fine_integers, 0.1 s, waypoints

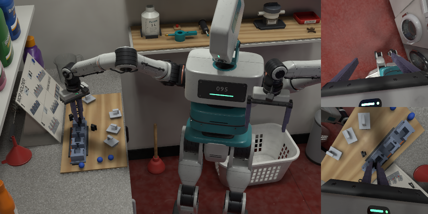R 196 -647 103, 0 0 -100, 77 -63 0, 16. L 325 181 282, 0 0 -100, 0 -100 0, 128. Base. Camera 1597 22 1312, -78 -15 -61, -19 98 -1
19591,-64743,10341,-28383,-13438,55,1582,32550,18066,28177,-31414,-13,-2,12800,0,0,0

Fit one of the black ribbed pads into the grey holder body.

25607,-63065,10338,-24085,-20219,-51,0,32548,18061,28184,-31420,-13,-4,12800,-1,2,7
